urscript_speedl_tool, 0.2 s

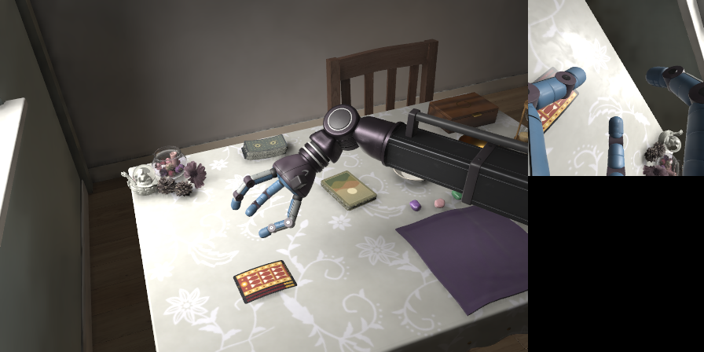R -59 597 689, -76 56 -34, -58 -36 73, 69, tips 0 -42 146, 37 21 146, -37 21 146. Camera 779, -3 59 81, 100 6 0

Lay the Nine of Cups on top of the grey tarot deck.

speedl(in_tool([-0.074, -0.035, 0.055, 0.00, 0.00, 0.00]), a=5)
rq_move(131)
set_thumb([0.000, 0.000, 0.000])
set_index([0.000, 0.000, 0.000])
set_middle([0.000, 0.000, 0.000])
